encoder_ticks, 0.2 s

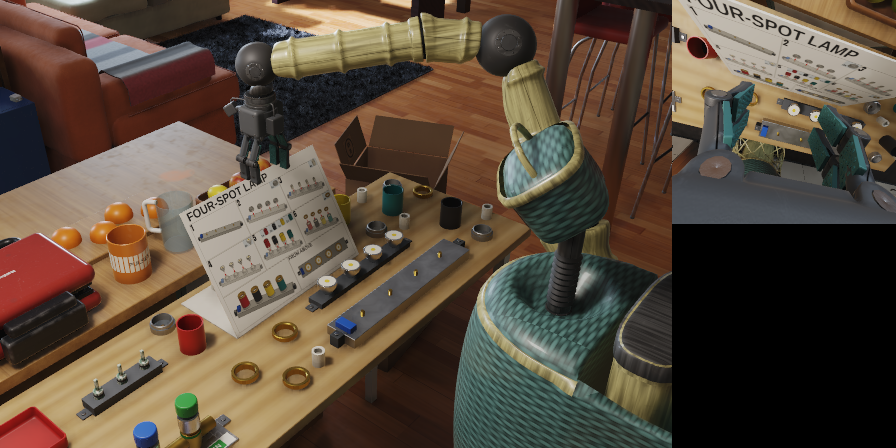R joints 150 9 41 82 -26 -81 39, 733 6 339, -1 -1 -100, 0 -100 1, 75. Torso joints 492. Base. Camera -328 1010 1120, 55 -64 -54, -76 -65 -1
3757,2152,2516,2979,1751,1122,2492,75,492,0,0,2048

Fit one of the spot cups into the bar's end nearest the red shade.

3735,2103,2534,2935,1768,1122,2511,75,492,0,0,2048
